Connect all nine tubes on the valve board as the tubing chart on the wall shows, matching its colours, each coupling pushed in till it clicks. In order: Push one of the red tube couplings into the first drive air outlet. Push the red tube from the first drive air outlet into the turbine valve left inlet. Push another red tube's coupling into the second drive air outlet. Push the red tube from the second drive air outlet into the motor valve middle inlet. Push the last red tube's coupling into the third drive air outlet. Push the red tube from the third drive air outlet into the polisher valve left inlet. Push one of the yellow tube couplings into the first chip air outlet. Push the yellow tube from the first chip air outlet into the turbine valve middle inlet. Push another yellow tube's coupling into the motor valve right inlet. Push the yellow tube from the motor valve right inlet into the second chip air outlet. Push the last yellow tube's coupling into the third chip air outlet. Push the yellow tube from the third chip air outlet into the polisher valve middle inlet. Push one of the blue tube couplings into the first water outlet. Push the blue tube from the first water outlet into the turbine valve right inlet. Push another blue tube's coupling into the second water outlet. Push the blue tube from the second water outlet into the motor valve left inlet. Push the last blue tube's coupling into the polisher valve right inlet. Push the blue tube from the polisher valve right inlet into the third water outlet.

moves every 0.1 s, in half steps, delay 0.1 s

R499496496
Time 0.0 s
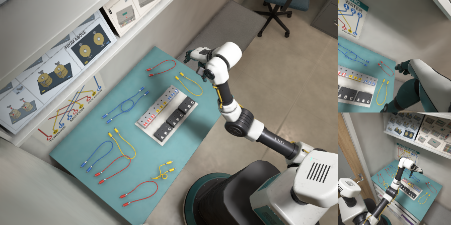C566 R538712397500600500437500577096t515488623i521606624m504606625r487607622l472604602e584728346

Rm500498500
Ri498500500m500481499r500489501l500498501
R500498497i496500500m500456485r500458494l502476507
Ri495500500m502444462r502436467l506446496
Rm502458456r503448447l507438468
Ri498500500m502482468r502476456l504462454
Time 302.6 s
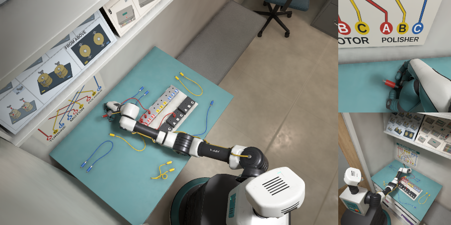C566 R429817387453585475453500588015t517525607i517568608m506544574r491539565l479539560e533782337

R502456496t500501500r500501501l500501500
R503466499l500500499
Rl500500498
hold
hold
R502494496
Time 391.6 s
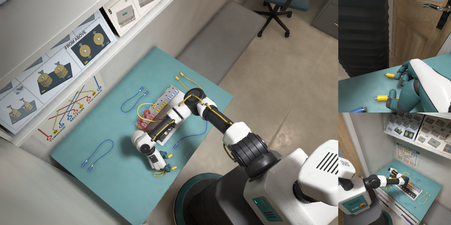C566 R516811323551585516529500404014t517527606i517567608m506544574r490540566l478539559e543736371

hold
hold
hold
R487474490500496500500
R473456482500490497500
R461466477500490500500
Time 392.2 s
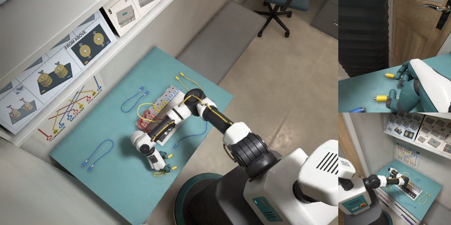C566 R515810322551585516530500405014t517527606i517567608m506544574r490540566l478539559e543737371

R464494477501492501500
R478504482
hold
R500498497
hold
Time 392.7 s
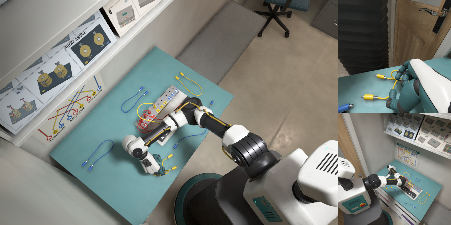C566 R508807318550585519535500406014t517527606i517567608m506544574r490540566l478539559e540745364

hold
R518494481499494501500
R533490465499490501500
R539494459499488501500
R533500468500490500500
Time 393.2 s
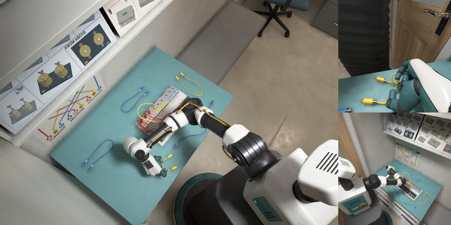C566 R511806315549585520539500408014t517526606i517567608m506544574r490540566l478539559e542745364

R521502481
hold
hold
hold
R492494520499494504500
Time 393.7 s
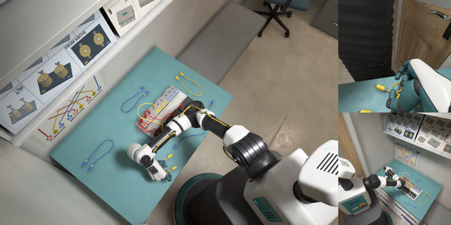C566 R515807311548585522543500410014t517526606i517567608m506544574r490540566l478539559e544749362

R483490544497488509500
R480492559499482507500
R483498556500478503500
R487502540501478496500
R494500524505482491500
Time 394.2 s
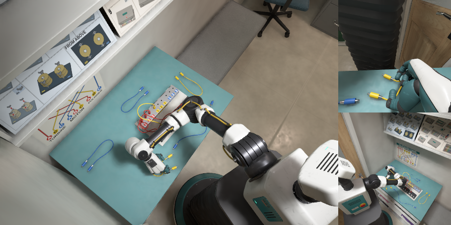C566 R511806321542587526552501415014t517526606i517567608m506544574r490540566l478539559e542743365

R499500510504490493500
hold
hold
hold
R520518514
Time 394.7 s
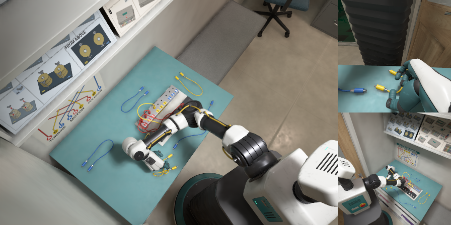C566 R510807325543585531559500419014t517526606i517567608m506544574r490540566l478539559e541747362

R539538526503498500500
R540548527
R529542516500500500500
R513530507
R506520500
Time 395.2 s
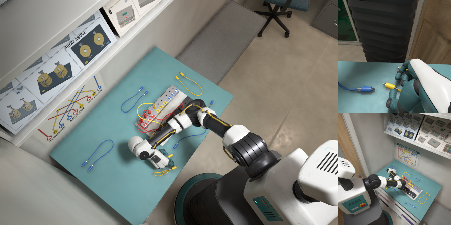C566 R517815330543584532560500420014t517526606i517567608m506544574r490540566l478539559e546749364

R500510497
R500506497
hold
Rl501499500
hold
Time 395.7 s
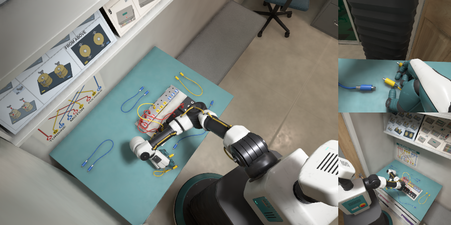C566 R517818330543585532559500420014t518527606i518567607m506544574r490540566l478539559e547751362

hold
R506500503t498500501i499501501
R511498505r500500501l500500501
hold
R506502503t499500501
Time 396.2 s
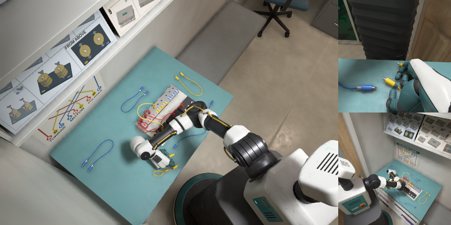C566 R518818331543585532560500420013t517527606i517567608m506544574r490540566l479539560e547750363

hold
Rr500500499l500501500
hold
Rt500499501
hold
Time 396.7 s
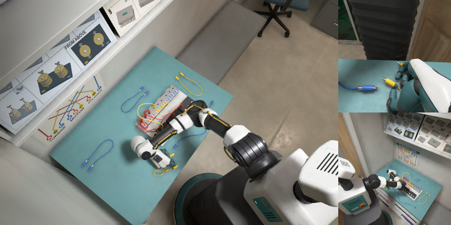C566 R518818331542585532560500420013t517527606i517567608m506544574r490540566l479539560e547750364

hold
R503500500
Rt500499501
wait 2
Rt500504500i500495500
Rt500505500
hold
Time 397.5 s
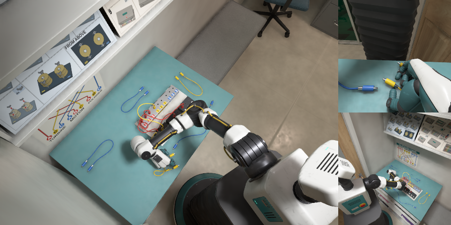C566 R518818331543585532559500420013t517527606i517567608m506544574r490540566l479539560e548750364

Ri501495500
hold
Rt500499500i501495500
Rt499496500i500495500
Ri500495500
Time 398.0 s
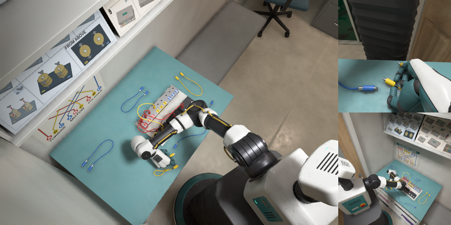C566 R518818331543585532559500420005t518532606i518560608m506544574r490540566l479539560e548750364

Ri500496501
Rt500498501i501496501
Ri501495500
Rt500501500i500499499l500500499
Rt500505499i500497498m500500498r500500499l500500498
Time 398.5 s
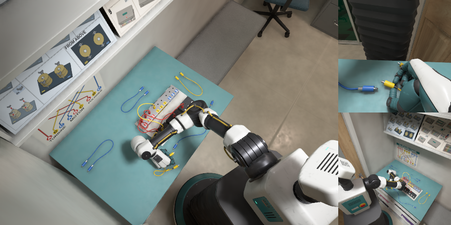C566 R519818331543585532559500420005t518529606i519553608m506544574r490540566l479539560e548750364

Rt501507498i501495496m500500497r500500497l500500497
Rt500507498m500500497
Ri501493497m500500497r500500497l501500497
Rt500505497i501492496m500500497r500500497
Rt500505497m500500497l501501498
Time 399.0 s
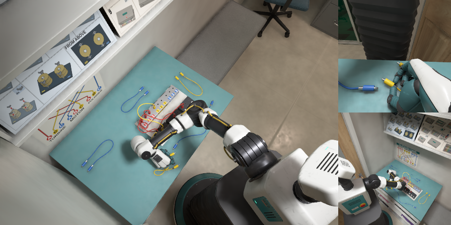C566 R518818331543585532559500420001t518533607i519554608m506544571r490540563l479540557e548750364

Rt500506497i502491496m500500497r500500497l500500498
Rl500500498
R501498499t500503498i501495497m500500499r500500499l500500499
Rt499499499i499503498m500500504r500500503l500500502
R503496500t499495500i498511499m500500506r500500504l500499504
